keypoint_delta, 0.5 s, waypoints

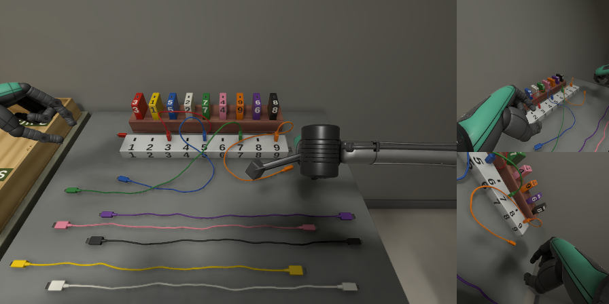R 193 410 300, 43 90 0, -2 1 100, 11, tips 15 28 124, 15 65 125, 6 43 74, -10 40 66, -21 39 60. L -309 281 296, 58 81 3, -31 26 -91, 12, tips 15 -28 124, 15 -66 125, 6 -44 75, -10 -40 66, -21 -39 60. Base. Head 0 44. Camera 521, 0 76 65, 100 0 0

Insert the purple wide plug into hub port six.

R536571441569448493570449502t500500500i500500500m500500500r500500500l500500500 L500500500499501496502499504t500500500i500500500m500500499r500500499l500500500 B500500500
